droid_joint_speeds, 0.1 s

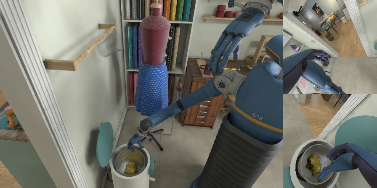R joints -3 38 4 111 26 -80 30, 551 -524 656, -16 6 -98, 92 -35 -17, 61, tips 15 3 143, 23 79 142, 6 79 142, -10 80 137. L joints 143 19 -87 92 104 -97 74, 530 -82 1536, 0 0 -100, -100 0 0, 116, tips 15 27 139, 23 -111 142, 6 -111 142, -11 -111 137. Torso joints 369. Camera 1048 139 1755, -51 -64 -57, -79 62 0

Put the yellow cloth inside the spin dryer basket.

done
